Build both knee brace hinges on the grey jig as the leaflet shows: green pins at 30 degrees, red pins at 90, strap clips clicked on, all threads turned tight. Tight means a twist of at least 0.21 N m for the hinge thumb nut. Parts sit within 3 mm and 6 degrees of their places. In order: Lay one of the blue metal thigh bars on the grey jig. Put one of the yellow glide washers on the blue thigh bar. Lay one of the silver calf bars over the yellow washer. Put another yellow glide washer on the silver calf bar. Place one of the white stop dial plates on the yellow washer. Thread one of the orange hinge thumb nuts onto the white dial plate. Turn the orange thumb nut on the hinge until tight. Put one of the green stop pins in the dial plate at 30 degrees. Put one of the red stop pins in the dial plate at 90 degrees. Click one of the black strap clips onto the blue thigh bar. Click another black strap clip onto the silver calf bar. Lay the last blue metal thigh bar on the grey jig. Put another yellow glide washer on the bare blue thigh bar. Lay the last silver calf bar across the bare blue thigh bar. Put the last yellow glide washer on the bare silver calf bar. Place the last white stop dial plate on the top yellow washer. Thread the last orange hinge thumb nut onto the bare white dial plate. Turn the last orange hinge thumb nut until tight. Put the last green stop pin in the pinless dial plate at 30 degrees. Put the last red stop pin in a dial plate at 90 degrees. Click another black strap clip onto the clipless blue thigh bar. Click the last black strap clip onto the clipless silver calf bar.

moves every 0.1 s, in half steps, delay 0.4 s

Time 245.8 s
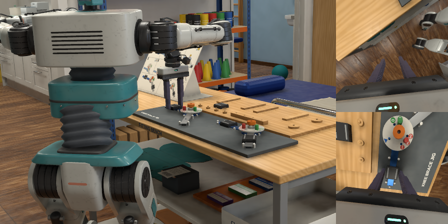C514 R499630774500600500416500446050e542549714 L397598780500600500515500401050e331539746

R567468499
R598484498500498500500
R618494499
R626500500e532496463
R622502498
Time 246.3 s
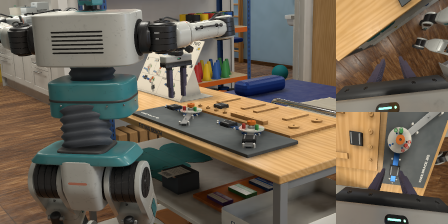C514 R507617774500600500416500446050e547543711 L397598780500600500515500401050e331539746

R602500500
R578502500
R554506500
R535510501
R521514500
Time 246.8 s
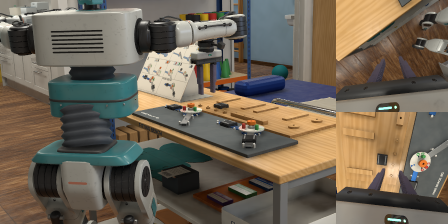C514 R539617774499600500416499445050e555543701 L397598780500600500515500401050e331538746

R510518499
R504512499
R500504500
R499500501
hold
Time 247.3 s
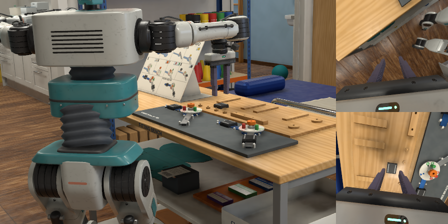C514 R548620774500600500416500445050e556545699 L397598780500600500515500401050e331538746

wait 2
R500510500
R499522501500498500500
R499536501
R500544500
R501538499
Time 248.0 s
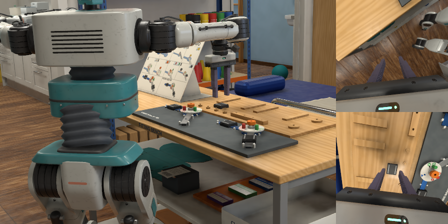C514 R548621774500600500416500445050e556545700 L397598780500600500515500401050e331538746

R501526499
R500514500
hold
hold
R500500500500500500460
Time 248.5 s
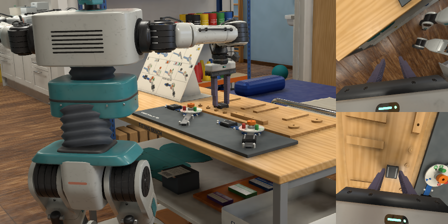C514 R548631774500600500417500445050e555549700 L397598780500600500515500401050e331538746

R500500500500500500460
R500500500500500500460
hold
R500500500500500500460
R500500500500500500490
R500500500500500500490
R500500500500500500490
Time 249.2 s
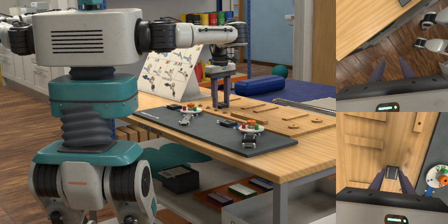C514 R548631774500600500417500445043e555549700 L397598780500600500515500401050e331538746

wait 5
R500486500
R500470500
R500450500
R496440496500502500500
R484448476499510499500
R469464453497520500500
R451480428499530501500e528484448
